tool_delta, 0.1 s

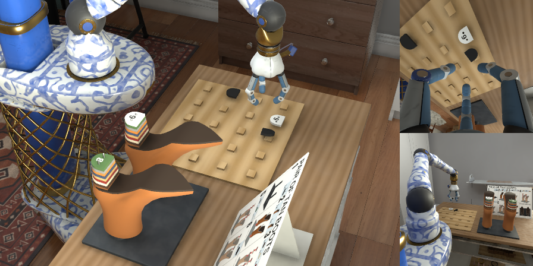R 164 957 1234, 0 100 0, 11 0 -99, 49, tips 0 -32 146, 28 16 147, -28 16 146. Base. Camera 1100, -1 66 75, 100 2 0

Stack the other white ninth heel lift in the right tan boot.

R536475542500501500499t500501500i500500500m500500500
